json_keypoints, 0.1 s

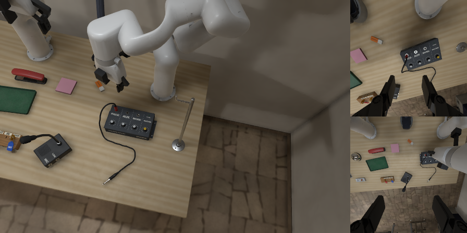R 320 16 560, 0 0 -100, 0 100 0, 89. L 252 184 268, -1 0 -100, 26 97 0, 53. Camera 706 488 1078, -44 -5 -90, -29 95 9
{"right": {"points": [319.8, 16.3, 680.3, 319.9, -38.1, 560.3, 319.9, 70.9, 560.4]}, "left": {"points": [253.1, 183.9, 387.6, 262.0, 219.8, 267.6, 242.9, 148.9, 267.5]}}

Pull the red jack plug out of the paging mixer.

{"right": {"points": [319.8, 16.3, 680.2, 319.8, -38.2, 560.2, 319.9, 70.8, 560.2]}, "left": {"points": [257.2, 180.0, 329.6, 266.9, 212.2, 209.4, 246.8, 146.7, 209.7]}}
